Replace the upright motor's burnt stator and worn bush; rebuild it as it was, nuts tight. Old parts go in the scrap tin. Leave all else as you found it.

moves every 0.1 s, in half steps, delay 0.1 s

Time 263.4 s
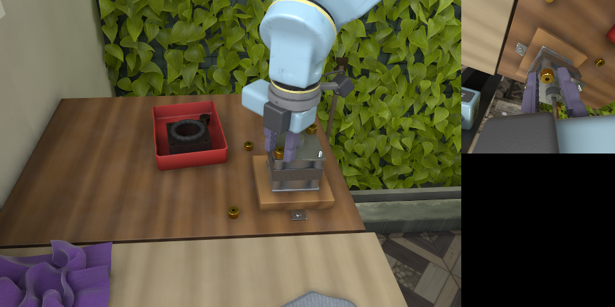C539 R522593360500600500422500563025e581488342

R502502513498384501500
R501502512501388502500
R497500510501402502500
R494500505500420500474
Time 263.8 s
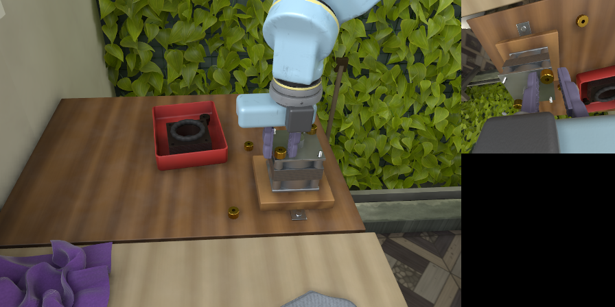C539 R523593362500600500402500481025e584490350

R491500502500448500500
hold
R499500498500518500500
R500500497500550500500
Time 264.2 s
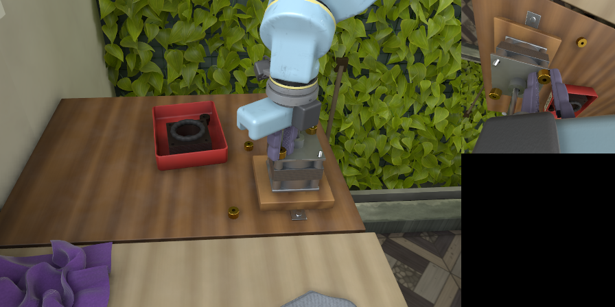C539 R521593363500600500417500444016e585491354

R501500494500578500500
R500500493500600500500
R500500493500610500500
R497500492500614500500
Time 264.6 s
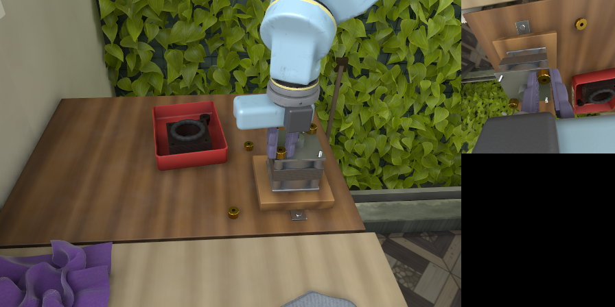C539 R522593362500600500400500495015e583490349

R497500492499616498500
R495500494499618498500
R494500495502618499500
R494500495502618499500
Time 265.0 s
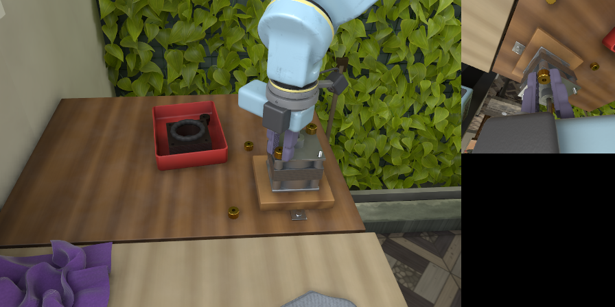C539 R521593360500600499431500573015e580489341

R493500498499618498500
R492500499499618498500
R493500500499618498500
R494500502499618498500
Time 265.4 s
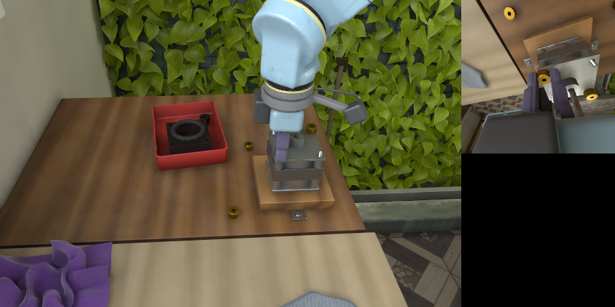C539 R519593360500600499513501599015e576490333

R494500502499618498500
R495500504500618497500
R496500505500618497500
R498500507500616500500
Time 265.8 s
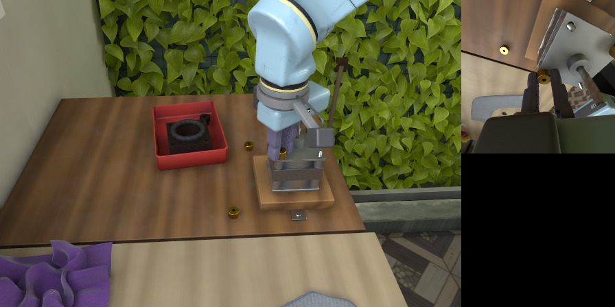C539 R518593361500600500586500552015e571492325

R499500506500618500500
R502500506500616500500
R502500506499618498500
R504500505499618498500
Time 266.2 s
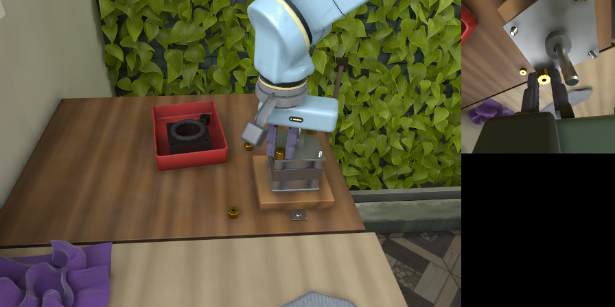C539 R518593363500600500594500467015e566495317

R505500504500618500500
R507500502500618500500
R506500501500618500500e471536452
R507500500500616500500
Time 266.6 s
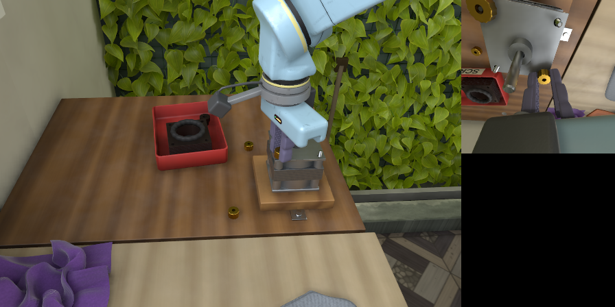C539 R519593364500600499533499406015e561500308

R506500498500616500500
R505500496500616500500
R505500496500606500500
R502500496500586500500
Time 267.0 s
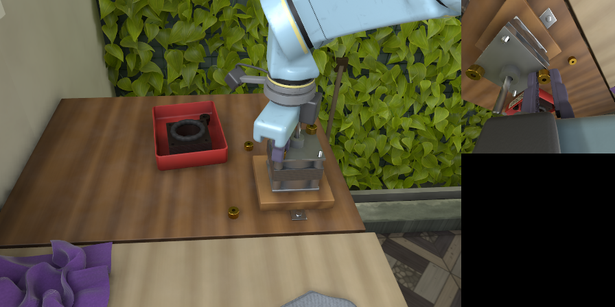C539 R521594364500600499449499414015e555509298

R500500497500556500500
hold
R500500500500504500500
hold
